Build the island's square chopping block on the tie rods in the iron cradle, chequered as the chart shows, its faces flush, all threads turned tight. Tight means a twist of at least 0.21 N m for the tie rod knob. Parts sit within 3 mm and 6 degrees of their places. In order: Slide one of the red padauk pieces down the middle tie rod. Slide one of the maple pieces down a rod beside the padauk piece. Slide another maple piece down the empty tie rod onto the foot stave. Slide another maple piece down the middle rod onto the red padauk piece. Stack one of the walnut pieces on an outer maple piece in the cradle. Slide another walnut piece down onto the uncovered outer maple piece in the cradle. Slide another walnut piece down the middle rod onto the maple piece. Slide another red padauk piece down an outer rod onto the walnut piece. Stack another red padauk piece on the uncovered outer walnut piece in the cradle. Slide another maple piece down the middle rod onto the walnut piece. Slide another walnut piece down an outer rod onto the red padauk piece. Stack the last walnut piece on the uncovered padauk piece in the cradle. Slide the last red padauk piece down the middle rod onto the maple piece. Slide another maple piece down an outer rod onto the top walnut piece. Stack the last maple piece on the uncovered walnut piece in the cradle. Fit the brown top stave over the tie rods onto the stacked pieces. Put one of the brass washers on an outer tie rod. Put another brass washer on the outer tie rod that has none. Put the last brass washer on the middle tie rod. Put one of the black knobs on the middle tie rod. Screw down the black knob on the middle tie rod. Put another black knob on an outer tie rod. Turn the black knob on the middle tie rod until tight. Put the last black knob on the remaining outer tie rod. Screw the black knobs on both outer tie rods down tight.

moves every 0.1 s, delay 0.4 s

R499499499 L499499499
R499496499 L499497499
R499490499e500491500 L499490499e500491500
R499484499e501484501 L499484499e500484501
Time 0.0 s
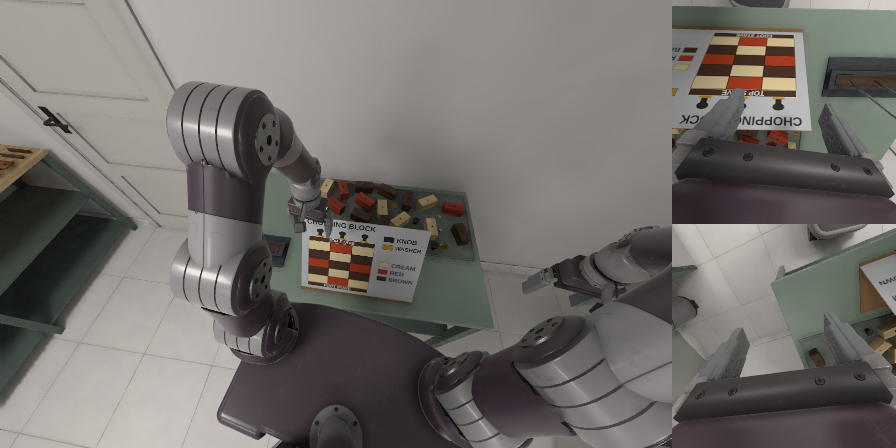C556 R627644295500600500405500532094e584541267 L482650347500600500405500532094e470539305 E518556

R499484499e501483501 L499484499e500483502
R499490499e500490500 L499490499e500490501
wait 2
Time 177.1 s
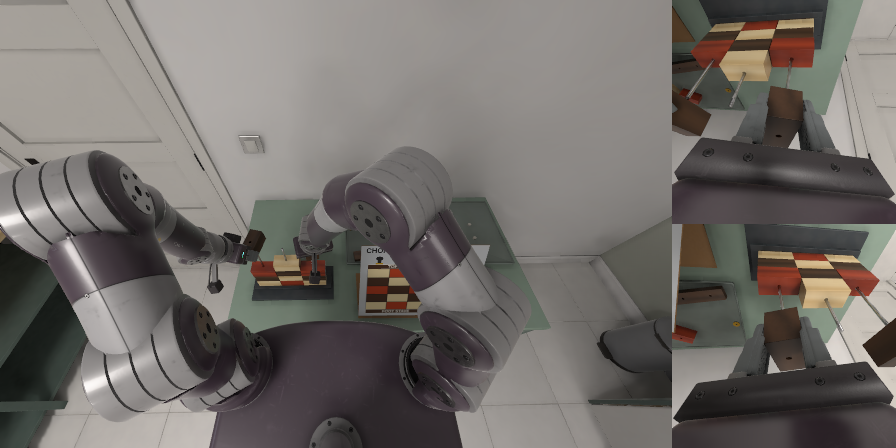C554 R481659339487594532403496474039e515548293 L434659337514591539403504525039e438544287 E500554

R501499499
hold
hold
hold
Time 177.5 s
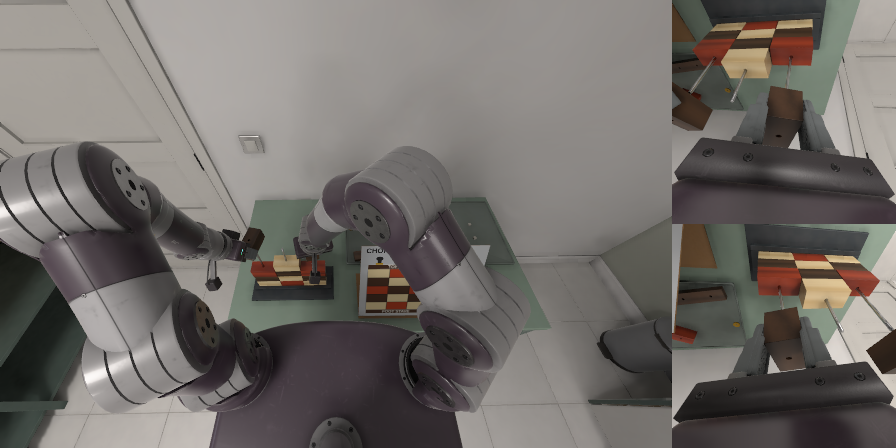C554 R481659339487594531403496474039e515548292 L434656337513591538403504524039e439541286 E500554

L501499500
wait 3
L501501499
L500504499
L500504499
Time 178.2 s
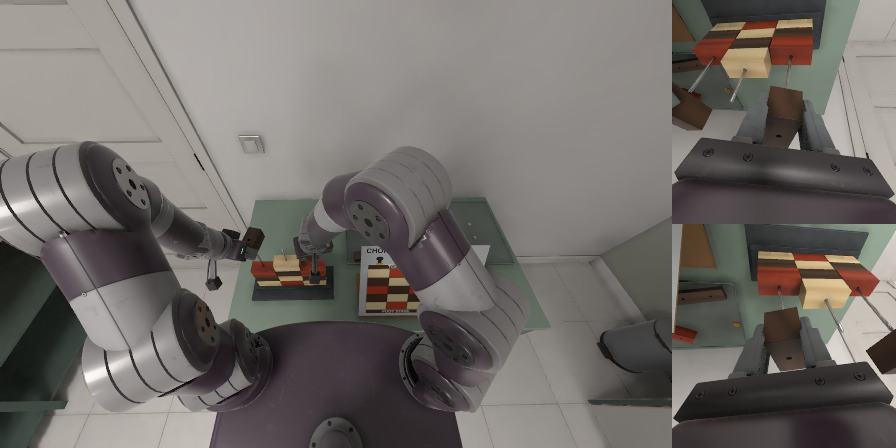C554 R481659339487594531403496474039e515548292 L434656337513591538403504524039e439541287 E500554

L501502499
L501503499
L501505498
L501503499
hold
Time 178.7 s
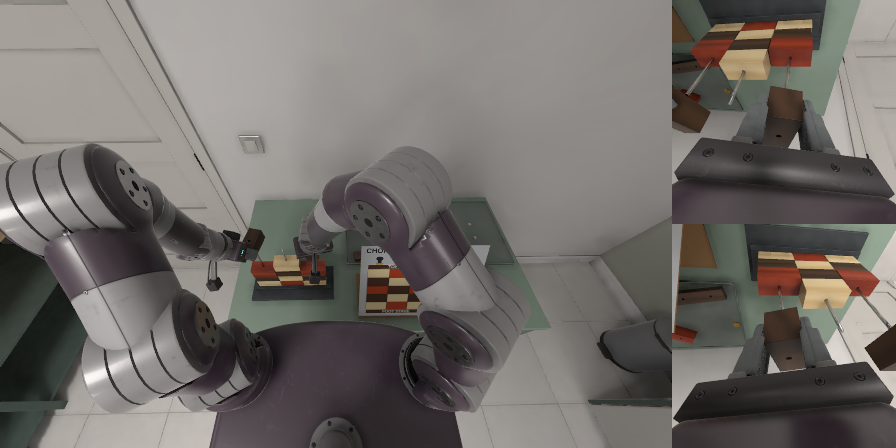C554 R481659339487594531403496474039e515548292 L434658337514591538403504525039e439543287 E500554

L502499499500501500500
hold
L502499498500500500500
hold
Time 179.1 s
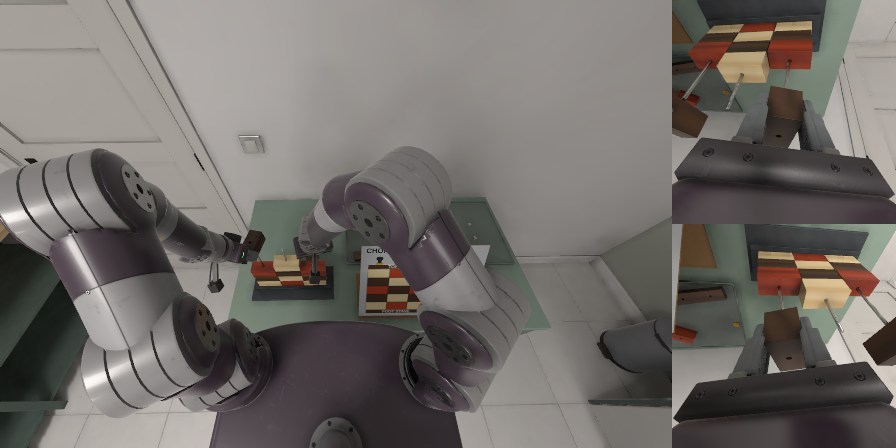C554 R481659339487594531403496474039e515548292 L434660337513591538403504524039e438544288 E500554

R502502500 L501502498
R502505501 L500505497
R502509501 L500509498
R502511500501498500500 L500512499500502501500
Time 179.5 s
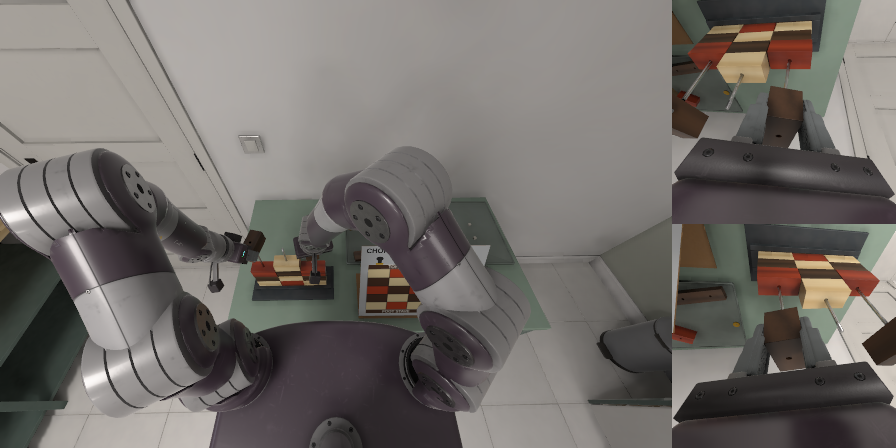C554 R481659339487594531403496474039e515548292 L434660337514591538403504525039e438544288 E500554

R503511499504488499500 L499510500498512503500
R505509499506478498500 L498507501497523506500
R506508500504473499500 L497506503499528504500
R507507501501472500500 L497506503500528501500
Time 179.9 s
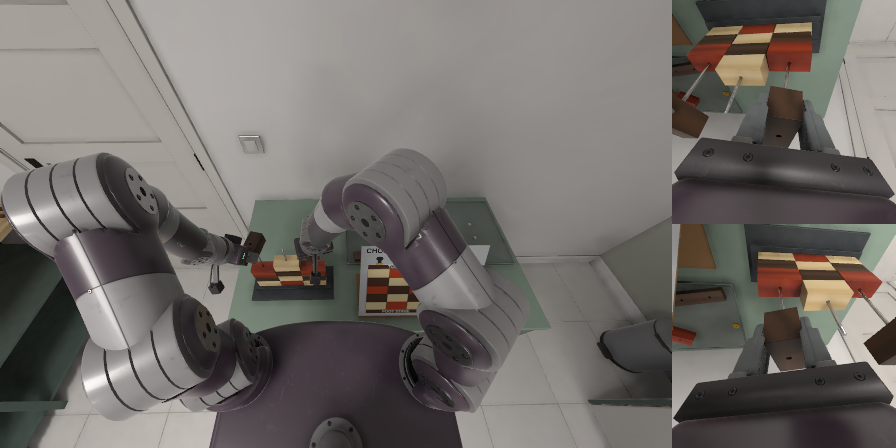C554 R481662339487594531404495474039e514550294 L433663337514591538403504525039e437547289 E500554

R506506502500472500500 L496507503500528501500
R505507503500472500500 L497508504500529501500
R505507503500472500500 L497507505500529500500
R505507503500472500500 L498506505501529500500
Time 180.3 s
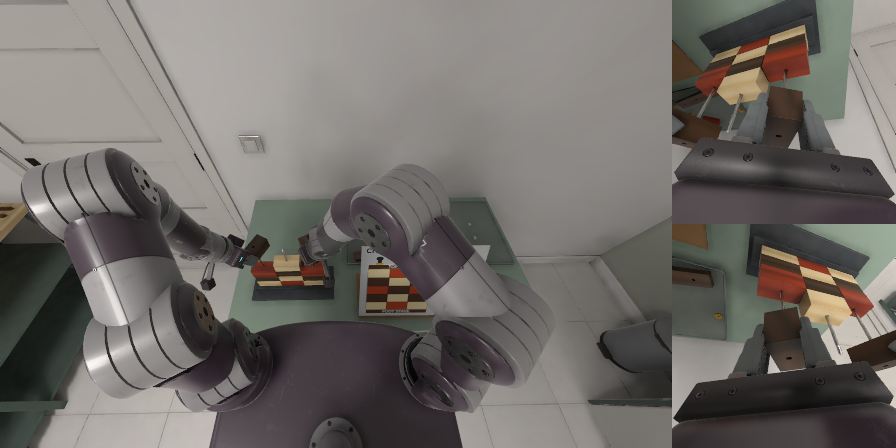C554 R482667340479592532415499448039e517554294 L432667338519593531414500552039e433549295 E500554

R504507503500472500500 L499506505501528500500
R503507503500472500500 L499506505501528500500
R503508504500472500500 L500507506501528500500
R502507504500474500500 L501507506500526500500
